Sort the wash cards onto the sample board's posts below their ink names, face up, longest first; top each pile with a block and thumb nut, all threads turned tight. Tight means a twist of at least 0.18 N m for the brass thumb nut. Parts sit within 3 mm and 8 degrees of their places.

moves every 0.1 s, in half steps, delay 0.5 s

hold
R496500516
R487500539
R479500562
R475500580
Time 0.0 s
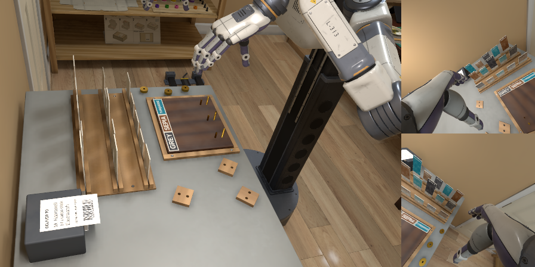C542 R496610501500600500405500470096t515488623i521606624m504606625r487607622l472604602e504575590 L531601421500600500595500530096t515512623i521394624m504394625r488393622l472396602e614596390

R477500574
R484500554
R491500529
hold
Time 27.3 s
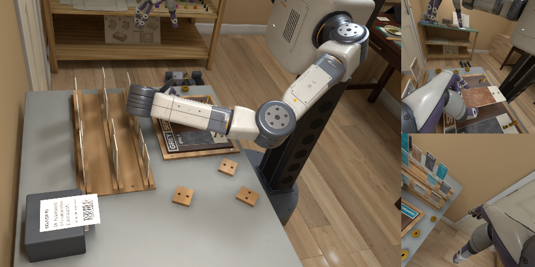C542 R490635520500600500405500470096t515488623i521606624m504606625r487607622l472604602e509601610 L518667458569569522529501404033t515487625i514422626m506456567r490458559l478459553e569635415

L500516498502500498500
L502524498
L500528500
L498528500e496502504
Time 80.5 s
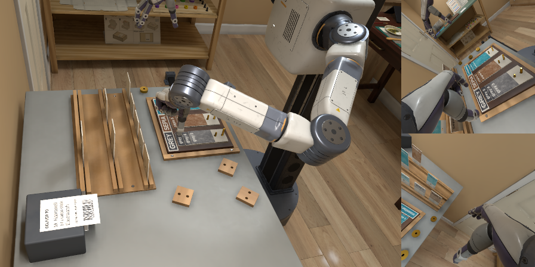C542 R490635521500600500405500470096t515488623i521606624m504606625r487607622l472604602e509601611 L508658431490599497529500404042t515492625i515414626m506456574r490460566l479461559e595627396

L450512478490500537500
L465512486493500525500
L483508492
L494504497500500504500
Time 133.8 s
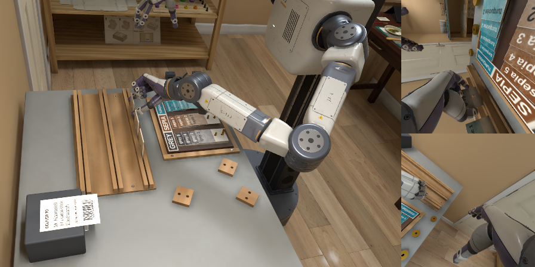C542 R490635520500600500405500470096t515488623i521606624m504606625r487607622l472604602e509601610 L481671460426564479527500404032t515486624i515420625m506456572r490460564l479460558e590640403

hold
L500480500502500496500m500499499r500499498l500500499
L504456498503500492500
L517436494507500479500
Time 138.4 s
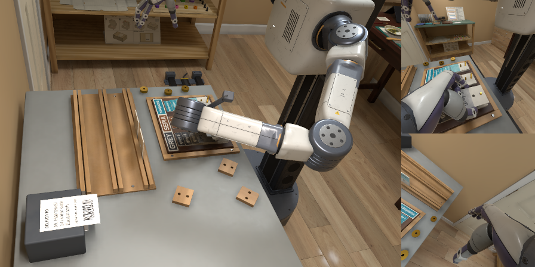C542 R490635520500600500405500470096t515488623i521606624m504606625r487607622l472604602e509601610 L540671445555582516527500404032t514485624i515420626m506455566r490458559l479459553e596630396

hold
hold
L500500500
Lt501497500i500503500
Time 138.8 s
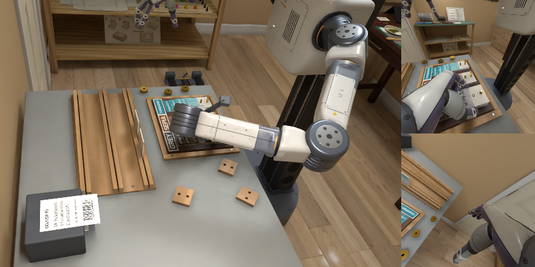C542 R490635520500600500405500470096t515488623i521606624m504606625r487607622l472604602e509601610 L540674445559579517527501404032t514485624i515420626m506455566r490458559l479459553e594633398

L500502500t500499500i500501500
L500498500t500502500i500498500
L500488500500500502500t500504500i500496500
L498478500499500506500t500506500i500494500m500500502r500500502l500500501e505482493
L498470500497500510500i500496500m500501505r500501504
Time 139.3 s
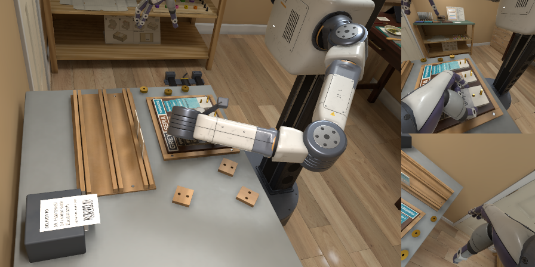C542 R490635520500600500405500470096t515488623i521606624m504606625r487607622l472604602e509601610 L540675445559579517527500404032t514485624i515420626m506455566r490458559l479459553e594633398

L486462500493500523500m500501505r500501504l500501502
L464452502487500543500t501501500m500500505r500501505
L445452502483500558500m500500503r500500502l500500502
L437466501482500564500r500500502l500500502
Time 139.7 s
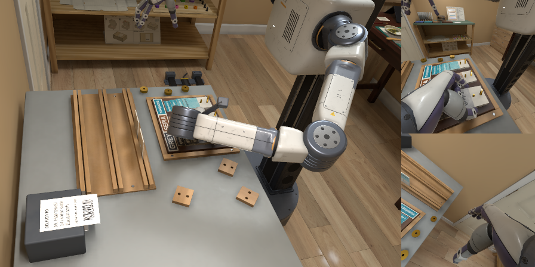C542 R490635520500600500405500470096t515488623i521606624m504606625r487607622l472604602e509601610 L540674445559579517527500404037t514489624i515417626m506455566r490458559l479459554e595631397

L438480499482498566500m500500501
L437488501480498568500l500500502
L439494501480500566500
L439500501480500566500e529500493
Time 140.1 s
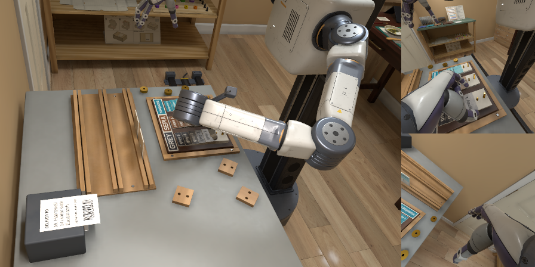C542 R490635520500600500405500470096t515488623i521606624m504606625r487607622l472604602e509601610 L536667444544589512527500404042t515492624i515414626m506456572r491460564l478460555e597628395

L436506499482500568500l501501501
L434510498482500568500
L436514499483500562500
L440516497484500554500
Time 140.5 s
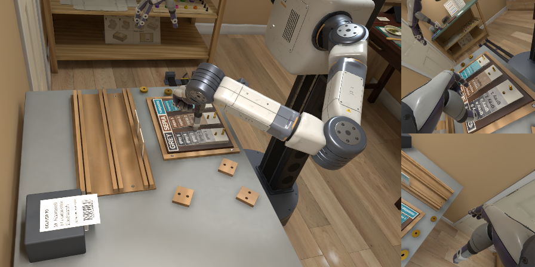C542 R490635520500600500405500470096t515488623i521606624m504606625r487607622l472604602e509601610 L519662444493600498527500404042t515492624i515414626m506456574r491460565l478460558e602625393

L450518498487500543500
L462520498493500529500
L478514497496500518500
hold
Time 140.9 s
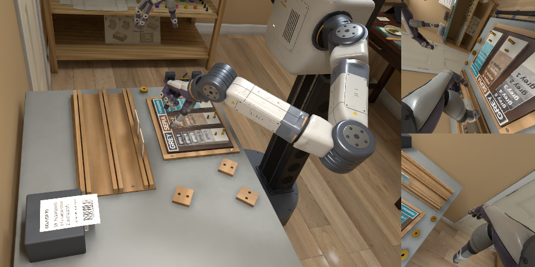C542 R490635521500600500405500470096t515488623i521606624m504606625r487607622l472604602e509601611 L506662444453587487527500404042t515492624i515414626m506456574r491460565l479461559e606627393

hold
L500502500
hold
L494508497
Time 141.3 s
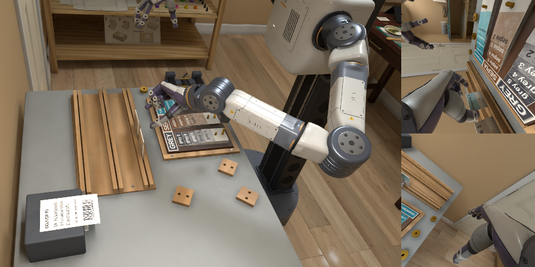C542 R490635521500600500405500470096t515488623i521606624m504606625r487607622l472604602e509601611 L494665443427566480527500404042t515492624i515414626m506456574r491460566l479461559e607633394

L483516494
L477522493
L475522493
L481518494
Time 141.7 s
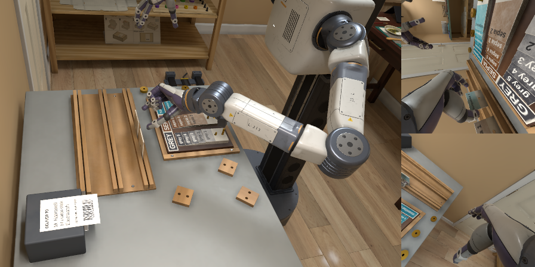C542 R490635521500600500405500470096t515488623i521606624m504606625r487607622l472604602e509601610 L493665443426564479527500404042t515492624i515414626m506456574r491460566l479461559e607633394

L484512496
L490508499
hold
hold
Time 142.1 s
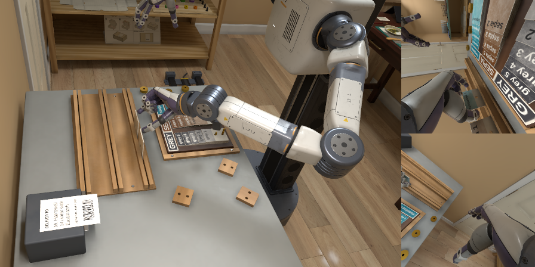C542 R490635520500600500405500470096t515488623i521606624m504606625r487607622l472604602e509601610 L489669442426564479527500404042t515492624i515414626m506456574r491460566l479461559e604635396

hold
Lt500496500i500504500
hold
Lt500496500i500504500
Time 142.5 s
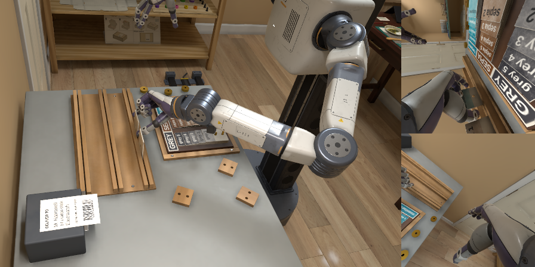C542 R490635520500600500405500470096t515488623i521606624m504606625r487607622l472604602e509601610 L487671441426564479527500404042t515492624i515414626m506456574r491460566l479461559e602636397

Lt500496500i500505500
hold
Lt500497500i500505500
Lt500498500i500503500
Lt500495499i500505499m500500497r499500498l500499498
L500496498r500500497l500500497
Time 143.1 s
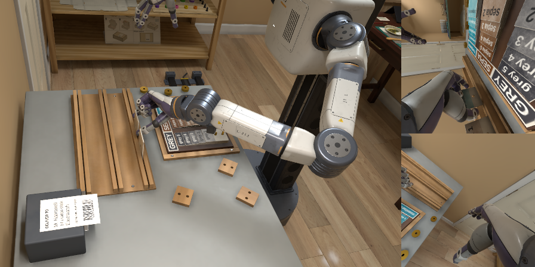C542 R490635520500600500405500470096t515488623i521606624m504606625r487607622l472604602e509601610 L487671441426564479527500404036t515488624i515419626m506456574r491460566l479461559e602636397

L500486498t500493499i500506499m500500497r500500497
L500482500i501506500m500500497r500500497l500500498
L500486502t500494500m500500497l500499498
L500492500m500500497r500499498
L500496500
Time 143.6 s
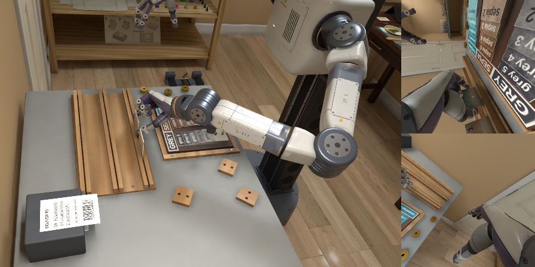C542 R490635520500600500405500470096t515488623i521606624m504606625r487607622l472604602e509601610 L487671441426564479527500404033t515487624i515422625m506456572r490460564l479461557e602636397

L500498500m500500498r500499498l500499499
hold
hold
L500480500500500496500
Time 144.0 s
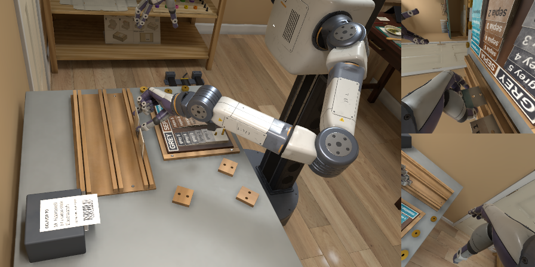C542 R490635521500600500405500470096t515488623i521606624m504606625r487607622l472604602e509601610 L487668441426564479527500404033t515487624i515422626m506456568r490460561l479460555e602635396

L504460504503500490500
L516450518507500479500
L532454534510500467500
L543464545513500457500
L546478552516500451500e461470504
